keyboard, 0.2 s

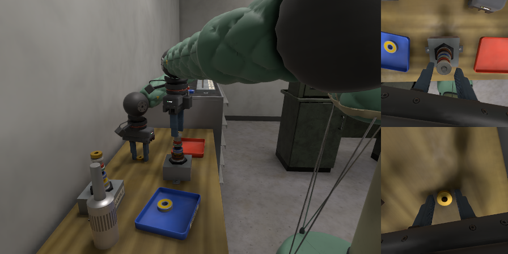R -191 402 766, 0 100 0, -95 0 31, 40. L -41 254 671, 0 100 0, 30 0 95, 41. Camera 414, 0 34 94, 100 -1 0

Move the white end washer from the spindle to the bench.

R> f1 s1 x1 L> f4
